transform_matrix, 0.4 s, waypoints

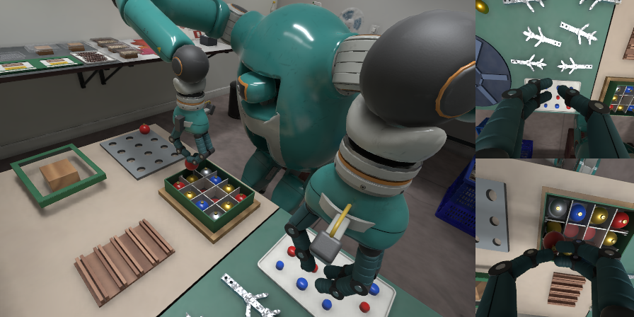R 374 41 106, 1 -1 -100, -41 91 -2, 1, tips 0 -10 129, 12 9 131, -12 6 130. L 403 441 208, 0 0 -100, 21 -98 0, 7, tips 0 13 146, 12 -12 147, -12 -12 146. Base. Camera 601 502 478, -52 -63 -58, -81 58 10
right matrix: -0.911 -0.412 0.012 0.374 -0.412 0.911 -0.013 0.041 -0.006 -0.017 -1.000 0.106; gripper: 0.001; thumb: 0.000 -0.010 0.129; index: 0.012 0.009 0.131; middle: -0.012 0.006 0.130
left matrix: 0.978 0.210 0.000 0.403 0.210 -0.978 0.003 0.441 0.001 -0.003 -1.000 0.208; gripper: 0.007; thumb: 0.000 0.013 0.146; index: 0.012 -0.012 0.147; middle: -0.012 -0.012 0.146
base: 0.000 0.000 0.000

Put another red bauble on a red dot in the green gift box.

right matrix: -0.911 -0.412 0.020 0.354 -0.412 0.911 -0.013 0.124 -0.012 -0.020 -1.000 0.097; thumb: 0.000 -0.009 0.128; index: 0.012 0.007 0.130
left matrix: 0.978 0.210 0.000 0.403 0.210 -0.978 0.003 0.441 0.000 -0.003 -1.000 0.208
